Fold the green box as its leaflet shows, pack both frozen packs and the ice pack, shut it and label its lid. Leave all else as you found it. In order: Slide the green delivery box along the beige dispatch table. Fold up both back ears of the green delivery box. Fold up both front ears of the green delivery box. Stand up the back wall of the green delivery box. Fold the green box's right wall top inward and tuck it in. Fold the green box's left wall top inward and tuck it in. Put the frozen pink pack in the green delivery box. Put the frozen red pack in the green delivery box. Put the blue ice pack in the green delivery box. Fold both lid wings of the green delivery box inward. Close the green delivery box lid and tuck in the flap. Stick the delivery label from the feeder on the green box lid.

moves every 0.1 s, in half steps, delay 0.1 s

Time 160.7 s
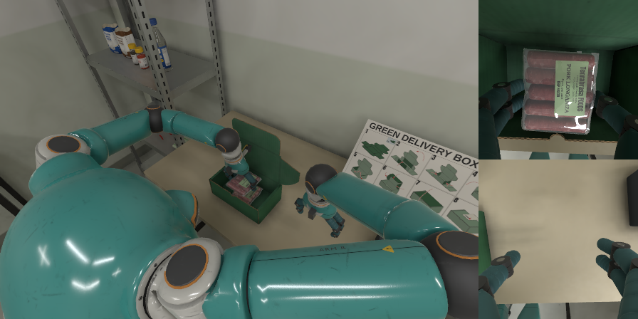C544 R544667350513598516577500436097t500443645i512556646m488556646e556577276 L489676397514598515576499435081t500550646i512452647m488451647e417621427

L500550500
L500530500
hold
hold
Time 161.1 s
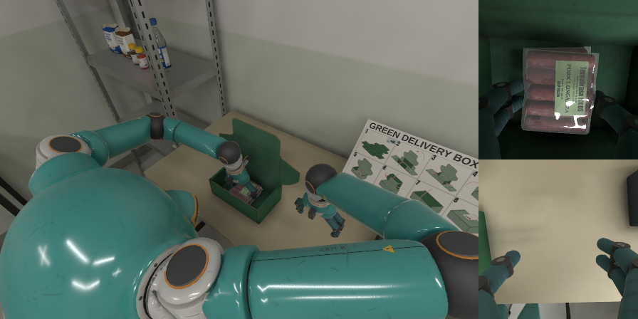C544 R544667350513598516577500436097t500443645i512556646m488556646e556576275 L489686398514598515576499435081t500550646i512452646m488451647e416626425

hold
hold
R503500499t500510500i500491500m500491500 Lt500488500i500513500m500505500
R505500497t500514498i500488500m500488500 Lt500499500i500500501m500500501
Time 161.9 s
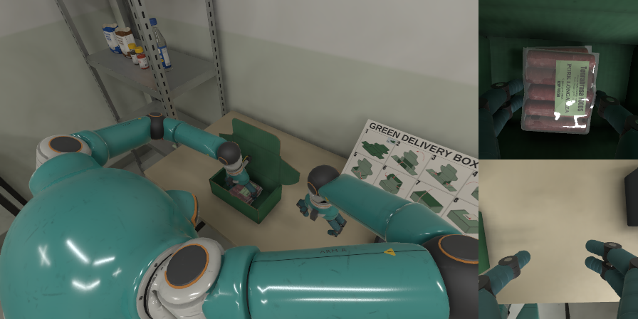C544 R545667349513598516577500436066t500456643i512539641m488539641e556577274 L489685397513598515576500435086t500552646i512450647m488449647e416626425

R506500496t500506491i500496493m500496493 L476408509t500515500i500485500m500486500
R506502496t500509488i500499498m500499498 L453420526500498500500t500518500i500479499m500483500
R503500497t500508495 L426452551499496502500t500512501i500484500m500486500
R503500497t500505503i500495498m500495498 L404484571497496501500t500507500m500491500
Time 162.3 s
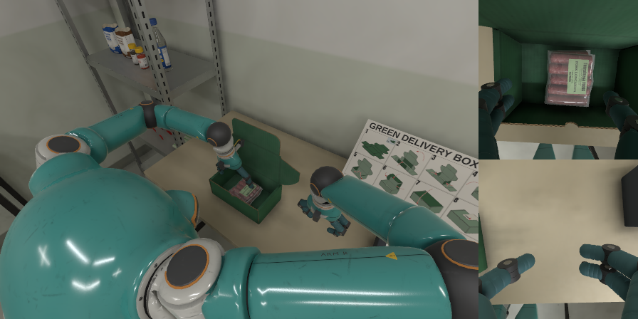C544 R547667348513598516577500436049t500466633i512531631m488531631e555577273 L482667401514598516577500436121t500570646i512431647m488432647e412617430

R503500497t500498502i500500499m500499499 L395500578497496501500t500504499i500498500m500496500
R506500496t500500495i500501500 L396500581500496500500
R506498496t500502497i500498500m500498500 L398500582500496500500
R506500496t500499499i500501501m500501501 L401500585500496500500
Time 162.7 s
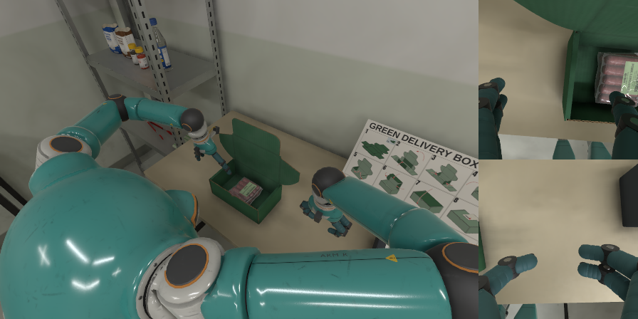C544 R548667347513598516577500436046t500467632i512530630m488530630e555577272 L459667418513598516578499438126t500575646i512426647m488426647e385612436

R506500496t500500498 L411498594
R506500496 L425498603501496503500
R506500496i500501500 L458498612501494503500
R506502496m500501500 L488498610500496500500
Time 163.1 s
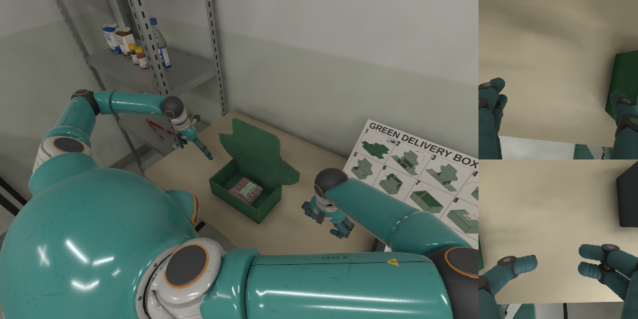C544 R549667346513598516577500436046t500468630i512531631m488530631e555577271 L442666439512598516580500440126t500576645i512426647m488426647e361605433

L500498570
L502498524
hold
L501500498
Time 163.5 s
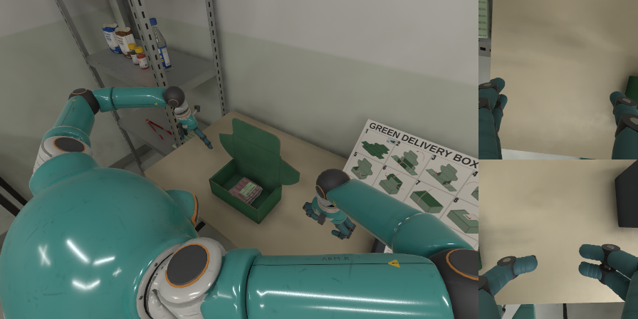C544 R549667345513598516577500436046t500468629i512531631m488531631e555577270 L442666452513598516581499441126t500576645i512426647m488426647e360604433

hold
hold
B504501499
B516504498
B531507496
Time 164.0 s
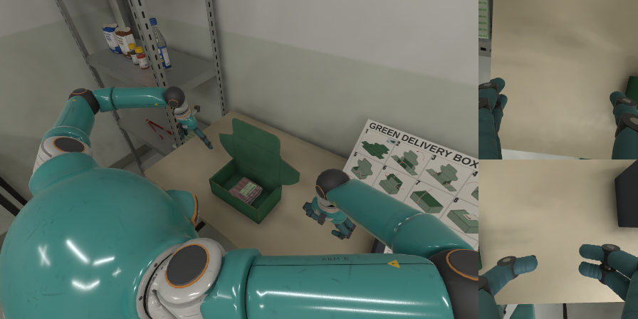C544 R549667345513598516577500436046t500468629i512531631m488531631e555577270 L442666452513598516581500441126t500576645i512426647m488426647e360604433

B544509494
B550511493
B548511493
B539509495
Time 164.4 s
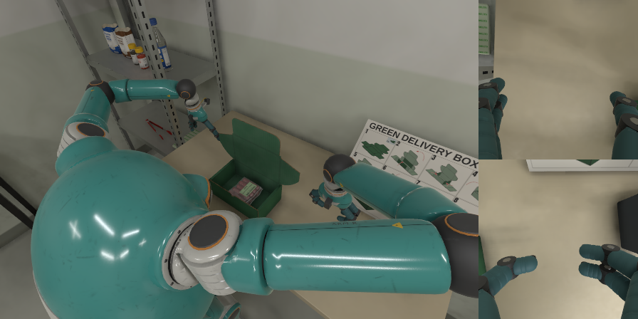C544 R558667359513598516576500435046t500468629i512531631m488531631e562577284 L452666467513598516580500440126t500576645i512426647m488426647e370604450

R497496495501500498500 B524505497
B509501499
hold
hold
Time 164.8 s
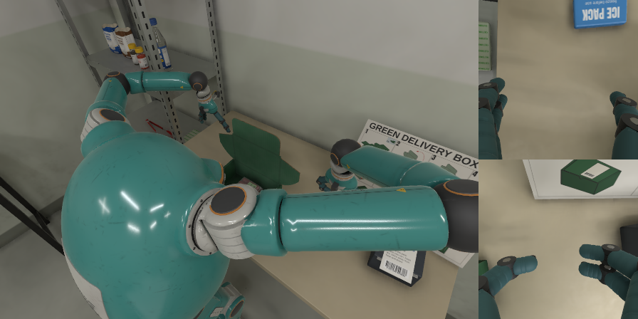C544 R564667369514598515575499434046t500468629i512531631m488531631e568577293 L459666478513598516579499439126t500576645i512426647m488426647e377604461

hold
hold
hold
hold
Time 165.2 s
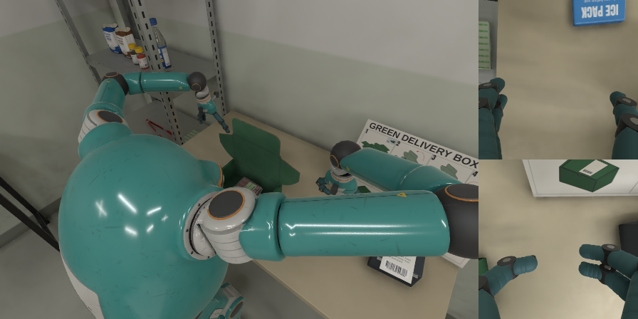C544 R564667368514598516575500434046t500468629i512531631m488531631e567577292 L459666477513598516579499439126t500576645i512426647m488426647e377604460

hold
hold
hold
L540504520
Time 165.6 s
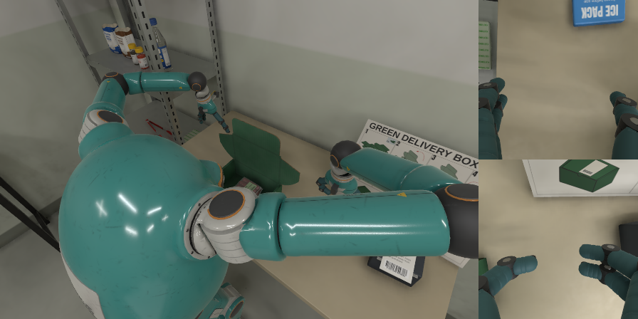C544 R564667368514598516575500434046t500468629i512531631m488531631e567577293 L459666477513598516579500439126t500576645i512426647m488426647e377604461

L579508540500498500500
L598510546
L597510545502498501500
L595508545
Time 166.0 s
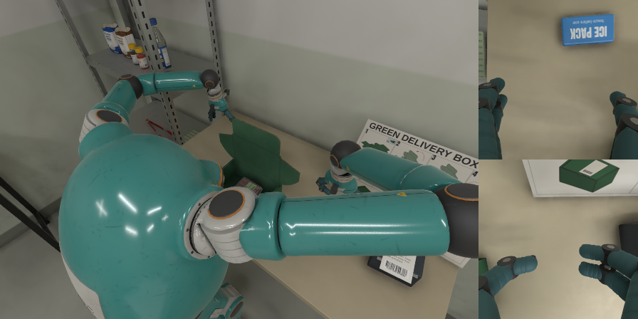C544 R564667368514598515575500434046t500468629i512531631m488531631e567577293 L472667484513598516580499440126t500576645i512426647m488426647e391608463

L594510547502498501500
L594510547
L589510543503498499500
L556504528
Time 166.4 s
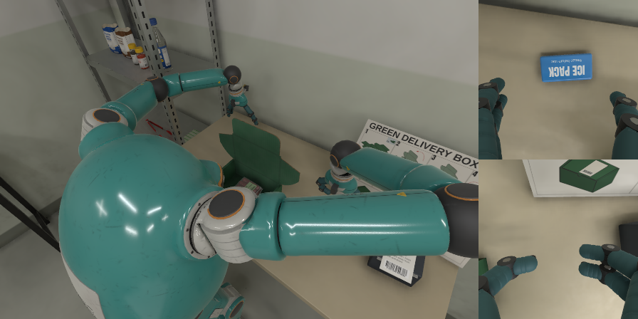C544 R564667368514598515575500434046t500468629i512531631m488531631e567577293 L493669494511598516581500441126t500576645i512426647m488426647e415611462

hold
hold
hold
hold
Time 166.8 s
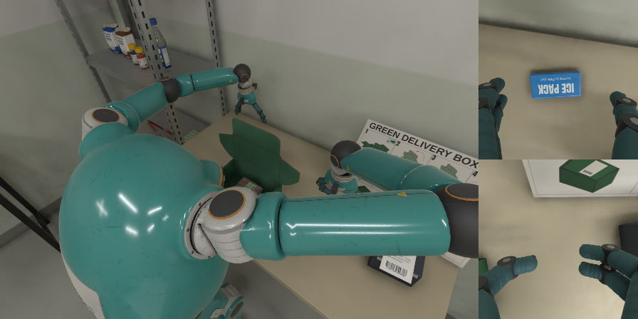C544 R564667368514598516575500434046t500468629i512531631m488531631e567577293 L500670497512598517581500441126t500576645i512426647m488426647e424611459

hold
L494538498500490500500t500495500i500505500m500505500
L487572495500484500500
L487584495500484500500t500495500i500505500
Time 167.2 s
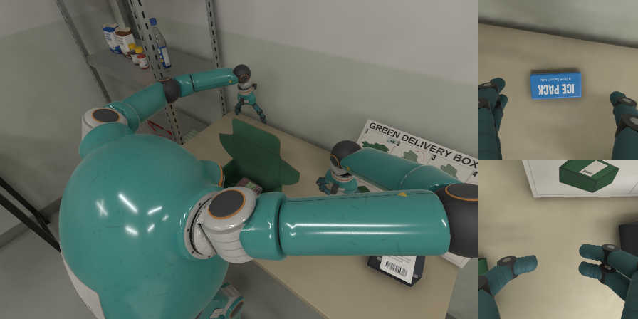C544 R564667368514598516575500434046t500468629i512531631m488531631e567577293 L500673497512598517583500444126t500574646i512427647m488427647e423612459

L492572497500488500500t500496500i500504500m500503499
L495562496500492500500t500496500i500504500m500504500
L496550499t500497500i500504500m500504500
L500530500t500497500i500504500m500504500
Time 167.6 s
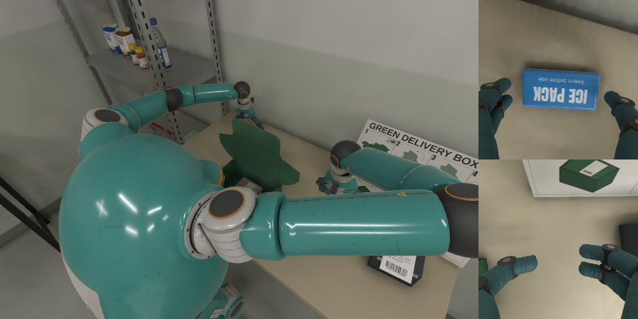C544 R564667368514598516575500434046t500468629i512531631m488531631e567577293 L498689496510598518588500452116t500568646i512434647m488433647e423620457

L500514500t500497500i500504500m500504500
Lt500497500i500504500m500505500
L500504500t500497500i500504500m500506501
Lt500496500i500504500m500507501
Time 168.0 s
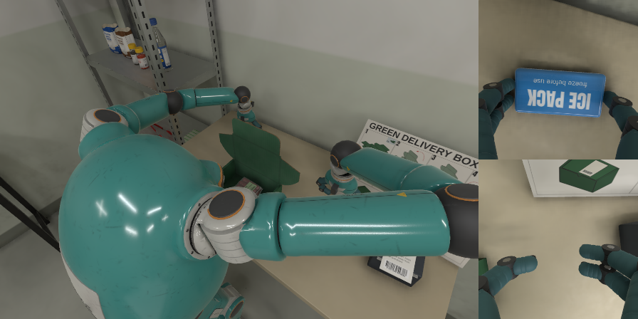C544 R564667368514598516575500434046t500468629i512531631m488531631e567577293 L497693496509598519588501452110t500565645i512439647m488435646e424622456

Lt500501500i500499500
Lm500507501
Lm500507501
Lm500507501
Lm500508501
Lm500503501
Lt500490502i500506501m500509502
Lt500480502i500513501m500516502
Lt500473502i500519502m500522503
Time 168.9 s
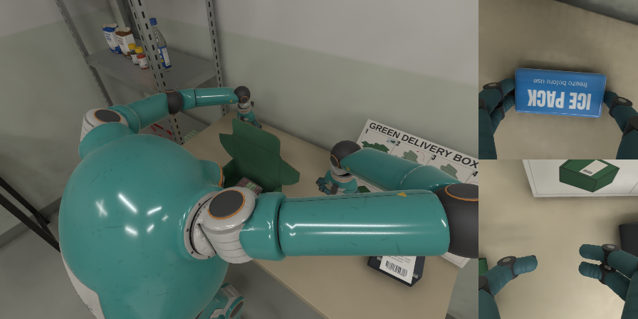C544 R564667368514598516575500434046t500468629i512531631m488531631e567577293 L497693496509598519588501452109t500565645i512439647m488437646e424622457

Li500519501m500521502
L501502498t500476501i500521501m500521502
L501490498
L501474498
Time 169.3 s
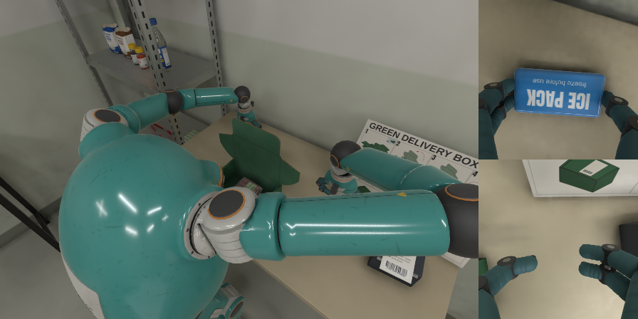C544 R564667368514598516575500434046t500468629i512531631m488531631e567577293 L497692496509598518588501452104t500561646i512440647m488440646e424622457

L502444501
L499424502
L500418500
L502424501
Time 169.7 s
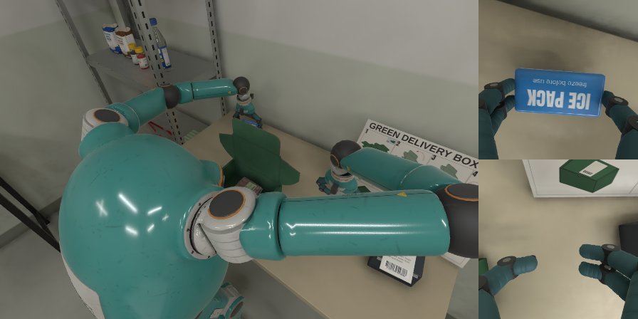C544 R564667368514598516575500434046t500468629i512531631m488531631e567577292 L497680496510598519588500452104t500562646i512441647m488440646e422617459

L502452501
hold
hold
hold
L488464504
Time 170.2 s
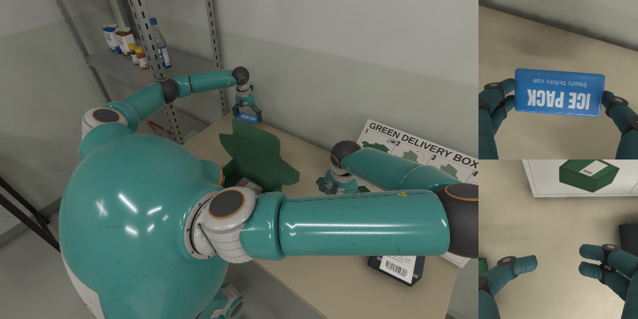C544 R564667368514598516575500434046t500468629i512531631m488531631e567577293 L497672496510598518588500452104t500562646i512441647m488440646e421612460

L469434511500504500500
L437444525500508500500
L415478532498510499500
L440494526
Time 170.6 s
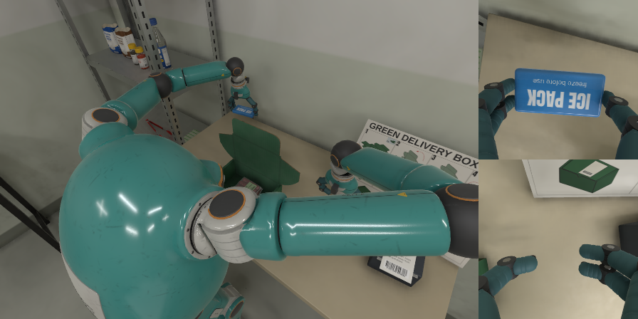C544 R564667368514598516575500434046t500468629i512531631m488531631e567576293 L491662499510598518586500449104t500562646i512441647m488440646e414607462

L480498510500502500500
hold
hold
B499500500
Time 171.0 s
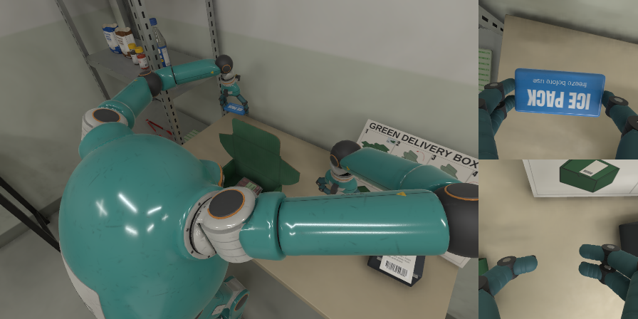C544 R564667368514598516575500434046t500468629i512531631m488531631e567577293 L483662502511598518585500447104t500562646i512441647m488440646e407606463

B490500500
B475500500
B461500501
B454501501
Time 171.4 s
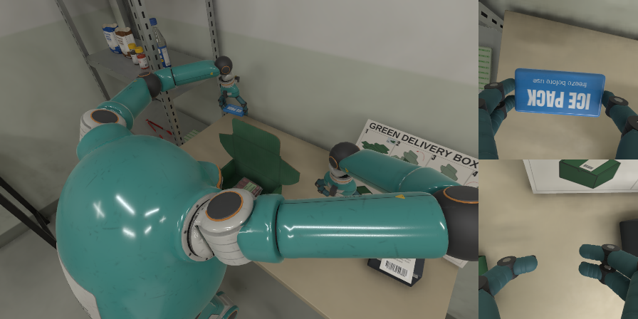C544 R562667366514598515575500434046t500468629i512531631m488531631e564577289 L481663500511598517585500447104t500562646i512441647m488440646e404606460

B455501501
B464501500
B481500500
hold
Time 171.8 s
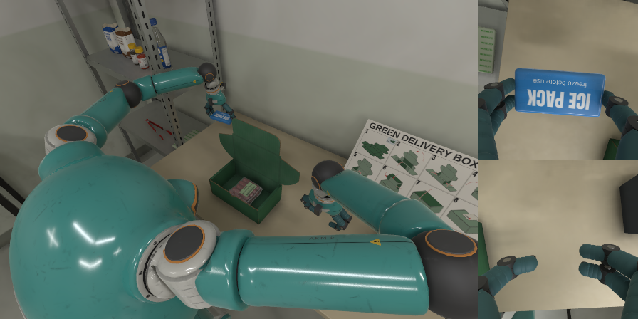C544 R548666350514598516575500434046t500468629i512531631m488531631e552577275 L467661484511598518585500447104t500562646i512441647m488440646e391606446

hold
hold
hold
hold
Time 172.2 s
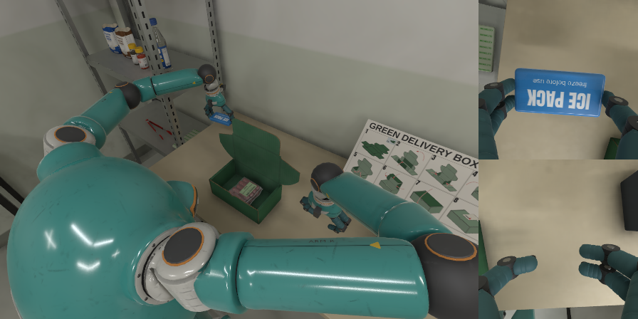C544 R548667351514598515575500434046t500468629i512531631m488531631e552577275 L467662484511598517585500447104t500562646i512441647m488440646e391606445

hold
hold
hold
hold
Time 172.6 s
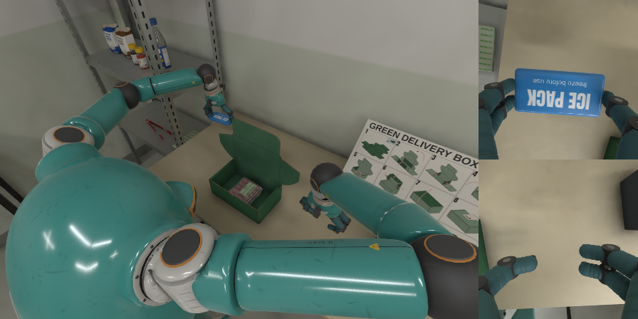C544 R548667350514598516575500434046t500468629i512531631m488531631e552577275 L467662484511598518585500447104t500562646i512441647m488440646e391606445

L494500494
L467504461500502500500
L438510426500504500500
L423510408500504500500
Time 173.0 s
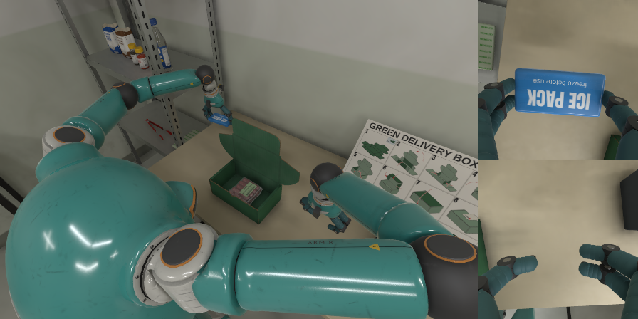C544 R548667350514598516575500434046t500468629i512531631m488531631e552577275 L464662481511598518585500447104t500562646i512441647m488440646e387606445

L420510405500504500500
L423512404498504499500
L430512400497504501500
L450510392497504501500
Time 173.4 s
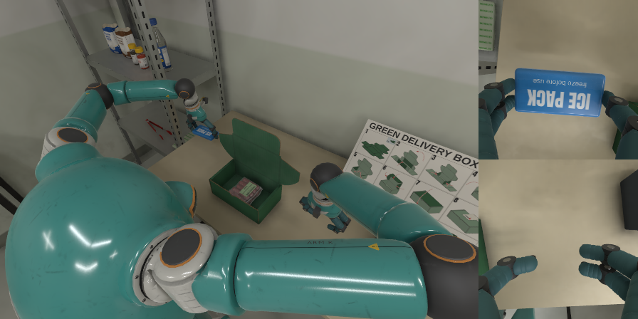C544 R548667350514598516575500434046t500468629i512531631m488531631e552577275 L447665461512598518583500444104t500562646i512441647m488440646e366605443

L475510386497506501500
L515508387
L551506395500504500500
L576504406500504500500
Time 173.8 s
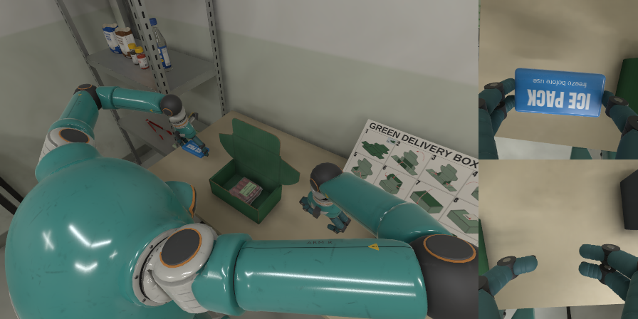C544 R548667350514598516575500434046t500468629i512531631m488531631e552577275 L442667437512598517581500441104t500562646i512441647m488440646e362606442

L590502416497506501500
L596502423e629530499
L598500428500504500500
L600500430501504498500
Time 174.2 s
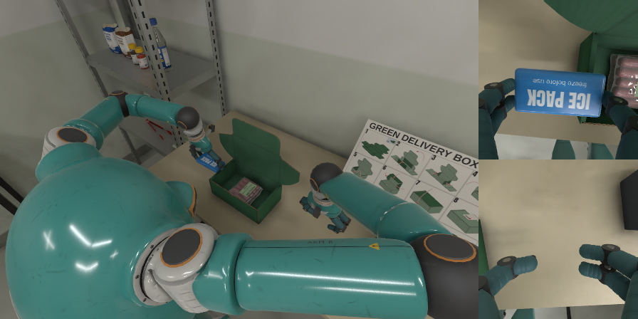C544 R548667350514598515575500434046t500468629i512531631m488531631e552577275 L460668418512598516579500439104t500562646i512441647m488440646e387614444

L600502428501504498500
L598502430500506500500
L592500434
L557500458
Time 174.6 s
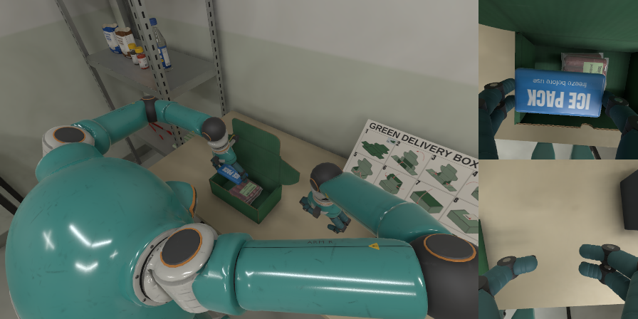C544 R548667350514598515575500434046t500468629i512531631m488531631e552577275 L482668403513598516577500436104t500562646i512441647m488440646e414618437

L520498486
hold
hold
hold
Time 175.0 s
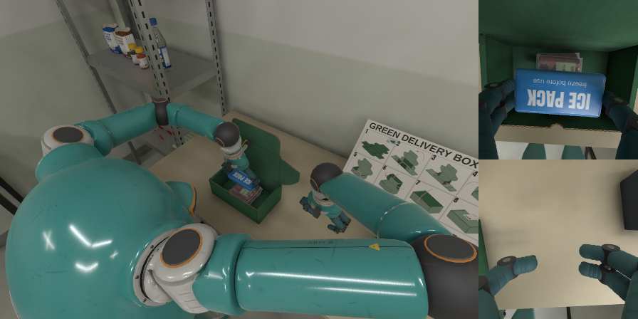C544 R548667350514598516575500434046t500468629i512531631m488531631e552577275 L489668397513598516577500436104t500562646i512441647m488440646e422618433

hold
L506520506500502500500i500521502m500519502
L511540512
L508550509
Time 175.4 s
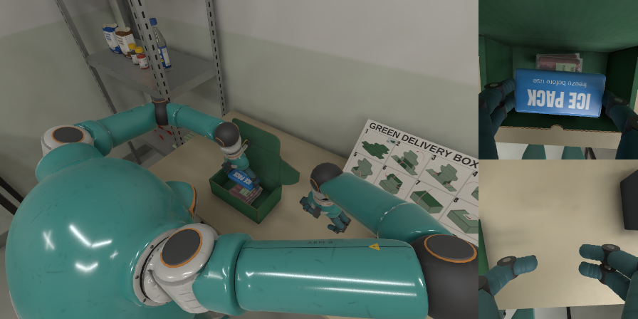C544 R548667350514598516575500434046t500468629i512531631m488531631e552577275 L490669398513598516576500435104t500562646i512441647m488440646e422618433

L503546503
L501538498
L498528499
L500516500
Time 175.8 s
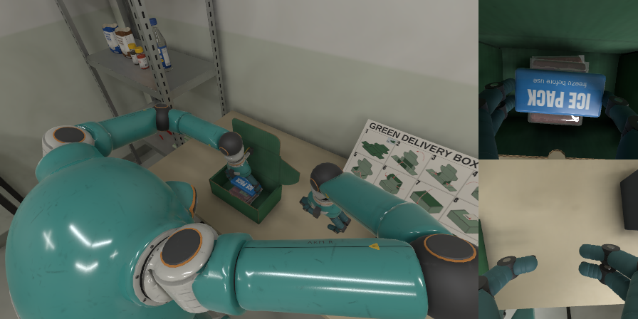C544 R548667350514598516575500434046t500468629i512531631m488531631e552577275 L491679399513598516576500435104t500562646i512441647m488440647e421623432

hold
hold
hold
R500500500498510512500 Lt500488501i500511501m500509501
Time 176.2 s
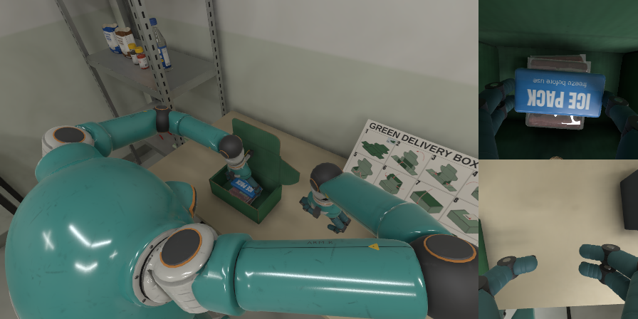C544 R548667350514598516575500434046t500468629i512531631m488531631e552577275 L491681399513598516576501435104t500562646i512441647m488440647e421624432

R498500499496518524500 Lt500500501i500500501m500500501
R497500501495522528500 L500500500t500501500i500498500m500498500
R497500501495522528500 L498492499t500502500i500497500m500497500
R500500500495522528500 L492456499498500499500t500503500i500497500m500497500
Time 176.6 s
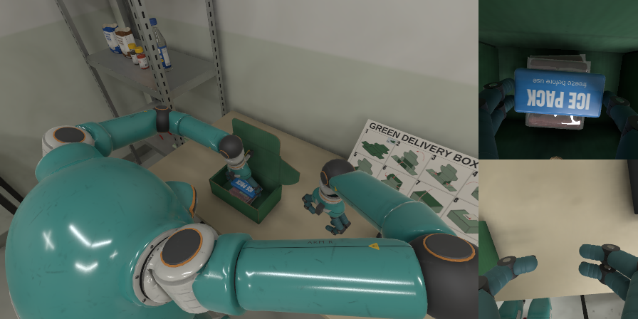C544 R547667350497599511563510423046t500468629i512531631m488531631e552577275 L491680399513598516576500435109t500564646i512438647m488438647e421624432

R500500500495522528500 L482420502494496498500t500504500i500496500m500496500
R498500499497522528500 L452428528481484500500
R496502499497522528500 L420458562465474503500t500501500
R497500501495522528500 L400482584457468502500
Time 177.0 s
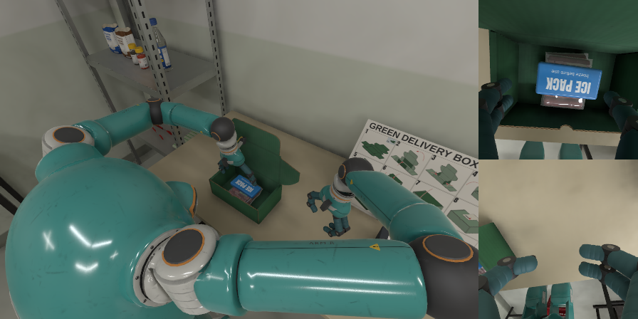C544 R546667350480598510549519415046t500468629i512531631m488531631e552579276 L483668403512599507581494441117t500568646i512434647m488434647e416619436

R497500501495522528500 L396494589455464502500
R498500499495522528500 L396500589453462501500
R499502497494522530500 L398498590453462501500
R498502499495522528500 L395500591455464502500
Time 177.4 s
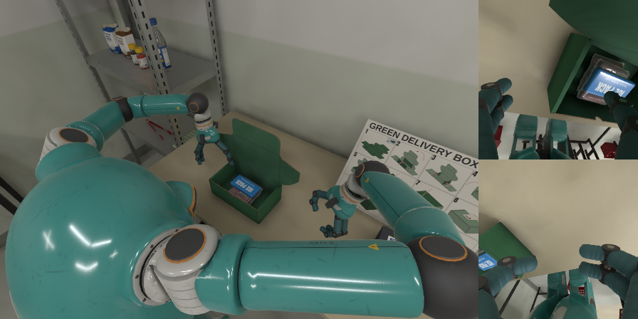C544 R545667350462592511529523407046t500468629i512531631m488531631e553581277 L461666421514596477593479470117t500568646i512434647m488433647e383619443

R496502499495522528500 L396500589454464504500
R496502499497522528500 L394500589453464503500
R498502499497520527500 L403500581458466500500
R501502498497512516500 L439502549475480500500
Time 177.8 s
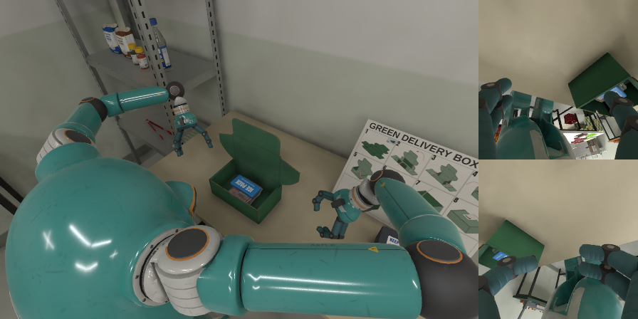C544 R544667350446582516508524403046t500468629i512531631m488531631e554585277 L438666440523584450597476504117t500568646i512434647m488433647e358616440

R500500500498504506500 L480500516491494501500
hold
hold
hold
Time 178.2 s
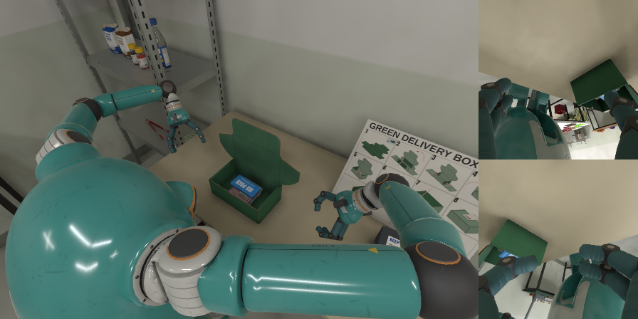C544 R544667350442580517504523403046t500468629i512531631m488531631e554587277 L434665444526580445597477512117t500568646i512434647m488433647e354615438

L500502500500500500500
R504486525498508512500 L525498500487490500500t500491500i500507500m500509500
R513462568495524532500e508514558 L567490502468474502500t500487500i500511500m500512500
R517456605493536546500 L604482512453462501500i500510499m500512500
